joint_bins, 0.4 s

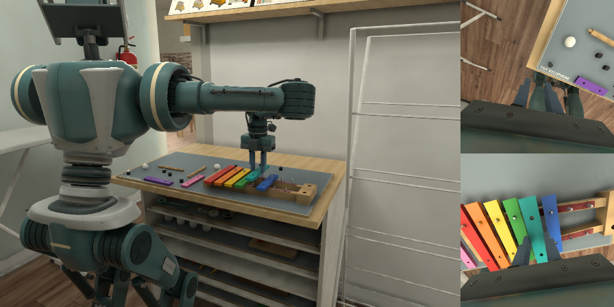R joints 79 90 -93 124 -98 78 45, 321 -389 90, 0 0 -100, -18 -98 0, 27. L joints 73 59 -78 135 -98 94 -106, 318 202 129, 0 0 -100, 0 -100 0, 28. Torso joints 351. Base. Camera -698 -621 460, 91 30 -29, 30 -95 -2

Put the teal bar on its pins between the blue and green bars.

126 126 127 126 127 126 126 41 128 128 128 128 128 128 128 65 128 128 128 128
